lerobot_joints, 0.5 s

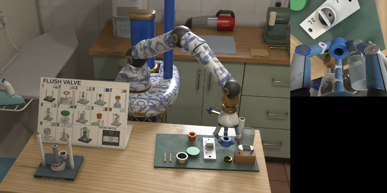R joints -55 51 -7 70 6 59 -74, 432 451 75, 1 1 -100, -51 86 0, 39, tips 0 -27 146, 24 14 146, -24 14 146. Torso joints 577. Base. Camera 1836 309 1102, -85 -13 -51, -14 99 -1
{"j1.pos": -54.8, "j2.pos": 51.1, "j3.pos": -7.4, "j4.pos": 69.9, "j5.pos": 6.4, "j6.pos": 58.6, "j7.pos": -73.6, "grip.pos": 27, "thumb_x.pos": 0.0, "thumb_y.pos": -27.4, "thumb_z.pos": 145.8, "index_x.pos": 24.2, "index_y.pos": 13.7, "index_z.pos": 146.3, "middle_x.pos": -23.6, "middle_y.pos": 13.9, "middle_z.pos": 146.3, "t1.pos": 577.1, "forward.pos": 0.0, "left.pos": 0.0, "turn_left.pos": 0.0}

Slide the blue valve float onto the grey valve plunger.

{"j1.pos": -46.9, "j2.pos": 38.7, "j3.pos": -10.2, "j4.pos": 85.8, "j5.pos": 7.4, "j6.pos": 55.6, "j7.pos": -75.9, "grip.pos": 17, "thumb_x.pos": 0.0, "thumb_y.pos": -7.9, "thumb_z.pos": 137.0, "index_x.pos": -3.1, "index_y.pos": -1.5, "index_z.pos": 131.1, "middle_x.pos": 3.3, "middle_y.pos": -1.4, "middle_z.pos": 131.3, "t1.pos": 577.6, "forward.pos": 0.1, "left.pos": 0.0, "turn_left.pos": 0.0}
